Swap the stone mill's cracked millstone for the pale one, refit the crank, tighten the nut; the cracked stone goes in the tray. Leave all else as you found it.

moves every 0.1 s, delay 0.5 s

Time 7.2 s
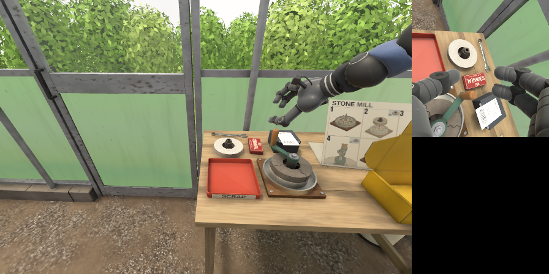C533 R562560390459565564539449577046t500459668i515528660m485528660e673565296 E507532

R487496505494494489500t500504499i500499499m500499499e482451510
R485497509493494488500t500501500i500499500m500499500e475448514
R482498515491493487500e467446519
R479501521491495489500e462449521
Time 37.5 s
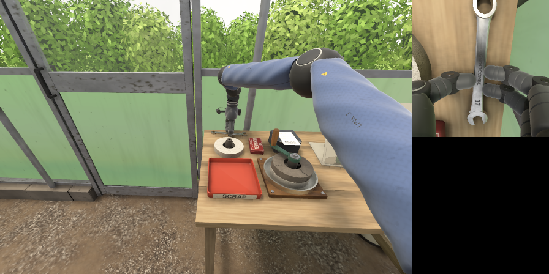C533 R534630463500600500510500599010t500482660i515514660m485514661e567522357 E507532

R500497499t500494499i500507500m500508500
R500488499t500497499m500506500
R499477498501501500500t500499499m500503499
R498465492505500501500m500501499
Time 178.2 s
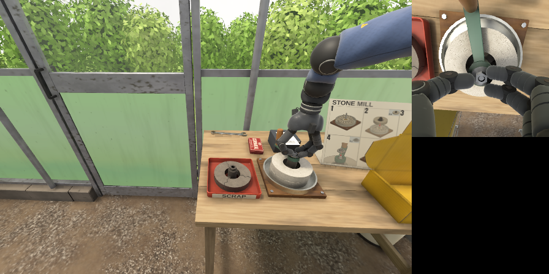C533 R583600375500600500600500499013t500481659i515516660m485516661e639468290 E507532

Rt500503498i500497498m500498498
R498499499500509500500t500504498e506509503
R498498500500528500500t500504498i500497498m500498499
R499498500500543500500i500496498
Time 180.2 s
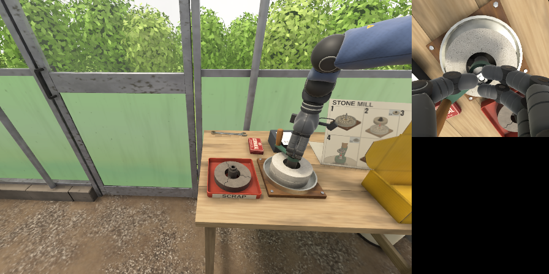C533 R584599375499600500440500420001t500485659i515511661m485507659e650483293 E507532

R500499496500548499500
R499499496500549500500e505509502
R499500497500548500500e504508502
R498500497500548500500
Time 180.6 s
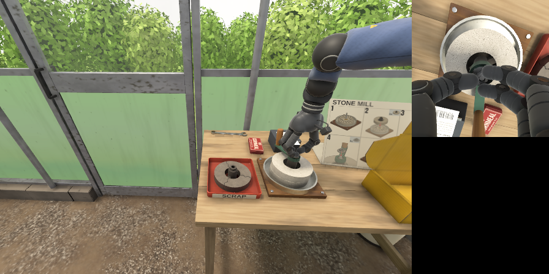C533 R584599375499600500401499489001t500486659i515511661m485507660e653486293 E507532

R498500497500549500500e503509503
R498500497500548500500
R498500498500548499500
R498500498500548499500e502508504
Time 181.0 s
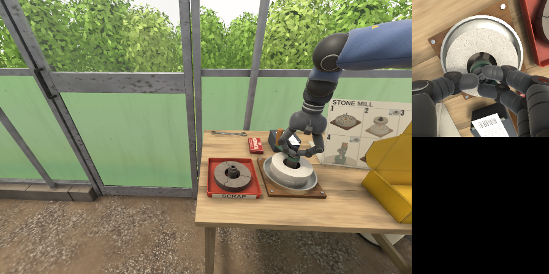C533 R584599374500600500419499558001t500486659i515512661m485507660e654489294 E507532

R498500499500544500500
R498499499500526500500
R499499499500509500500
hold
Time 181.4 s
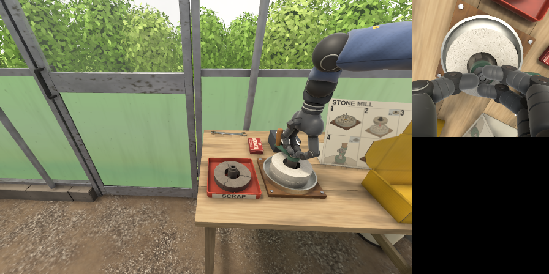C533 R584599374500600500478500598000t500486659i515512661m485506659e656492295 E507532

Rt500506497
Re500499499
R499498499500498500500t500502498i500497497m500501499e498494498
R499497498500495500500t500497499i500503498m500509500e496490497
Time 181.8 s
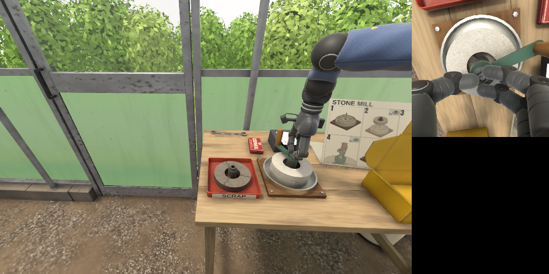C533 R583599374500600500528500596000t500486659i515512661m485506659e656495296 E507532

R499497499500487500500t500493500i500507499m500510500e495486495
R500496499500477500500i500507499m500512501
R500497499500466500500i500506500m500510502e498494498
R500499499500457500500i500503500m500505501
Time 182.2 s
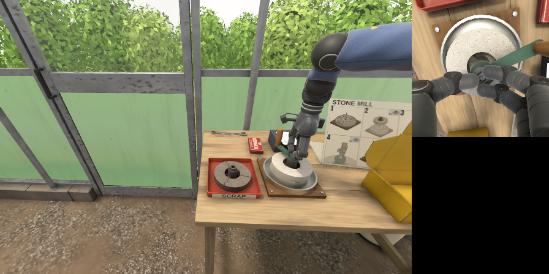C533 R583599374500600500528500596000t500486659i515512661m485506659e656494296 E507532

R500499500500452500500i500501500e497494498
R500498500500452500500
R499497500500453500500e497494498
R500499500500455500500
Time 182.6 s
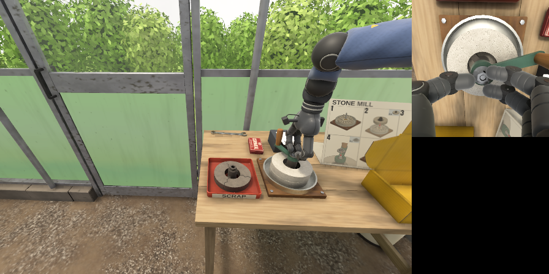C533 R583599374500600500509500600012t500481658i515517660m485515659e654489294 E507532

R499499500500455500500
R499499500500454500500
R499498500500453500500
R499498500500452500500
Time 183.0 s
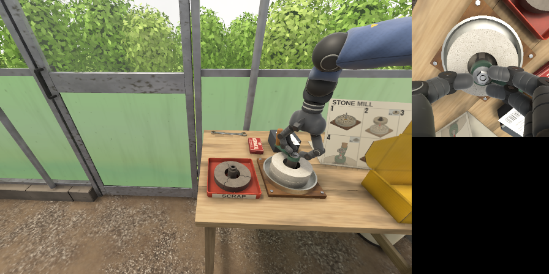C533 R584599374500600500437500577018t500479659i515520660m485519660e653486293 E507532

R499498501500452500500e496495500
R499498501500452500500
R498498500500452500500e495493499
R498499500500452500500
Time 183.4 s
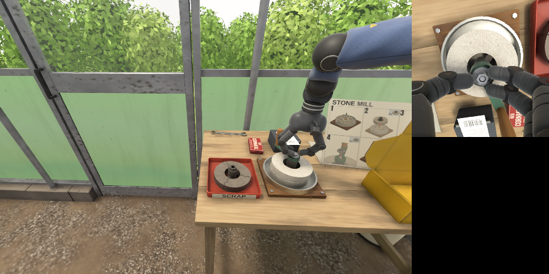C533 R584599374500600500402500520018t500479659i515520660m485519660e651484293 E507532

R498498500500453500500e494492500
R498499500500453500500
R498498499500452500500e494492499
R498499499500452500500
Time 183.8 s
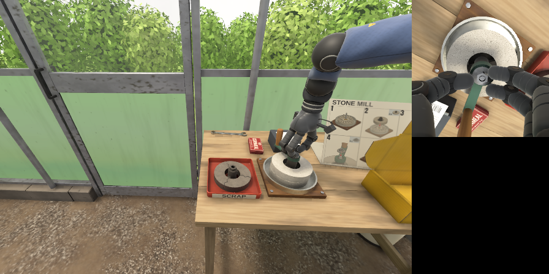C533 R584599375500600500414500449018t500479659i515520660m485519660e650482292 E507532

R498498499500452500500e493492499
R498499499500453500500
R498498499500452500500e493492499
R498499498500452500500
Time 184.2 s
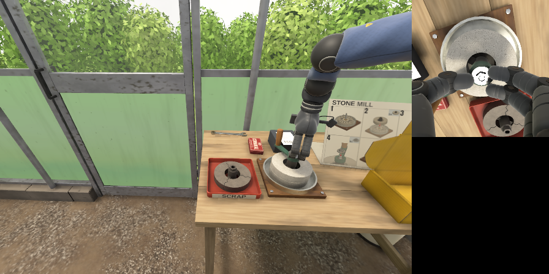C533 R583599375500600500469500405018t500479659i515520660m485519660e647478292 E507532

R498499498500452500500e493491498
R498500498499453500500
R498499498499452500500e492491499
R499499498500452501500
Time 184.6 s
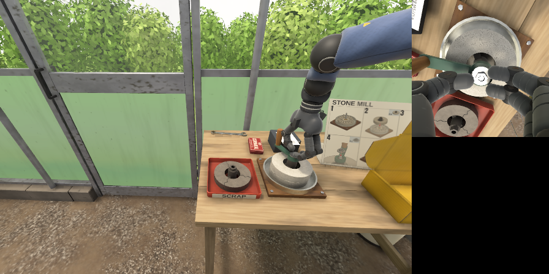C533 R583599375500600500540500408018t500479659i515520660m485519660e644473291 E507532

R499499498500452501500e493492497
R499500498500453500500
R498498498500460500500
R499498498500478500500
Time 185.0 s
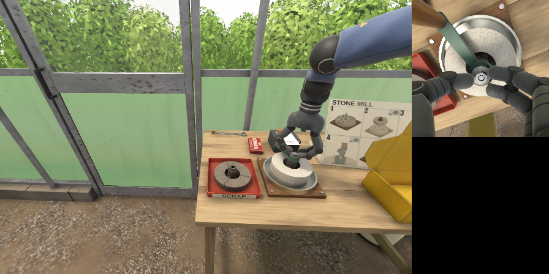C533 R583599375501600499591499458018t500479659i515520660m485519660e640469291 E507532

hold
hold
R499499500500500500500
hold
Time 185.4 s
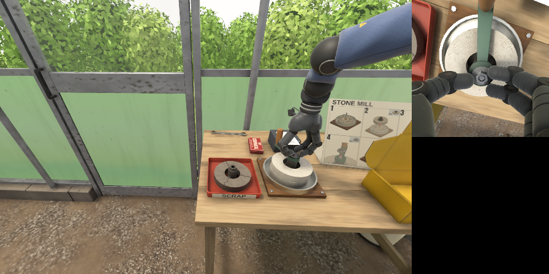C533 R583599374500600500596500527018t500479659i515520660m485519660e636464289 E507532

hold
Rt500506500i500495500m500495500
hold
Ri500495500m500495500
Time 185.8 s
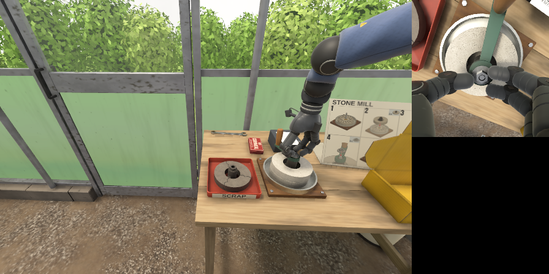C533 R583599374500600500592500538018t500479659i515520660m485519660e635463289 E507532

Rt500503500i500495500m500495500
Rt500503500i500495500m500495500
Rt500498500i500495500m500495500
Ri500495500m500495500
Ri500494500m500496500
